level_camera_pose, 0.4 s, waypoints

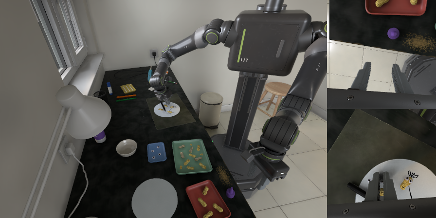R -2 613 959, 28 90 33, 76 0 -65, 6. L 282 529 328, -6 100 -4, -25 2 97, 39. Camera 632, -3 57 82, 100 5 0
R500653490528590533576500435006 L570632332494600496475502597039

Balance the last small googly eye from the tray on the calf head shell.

R500653490529590533576500435010
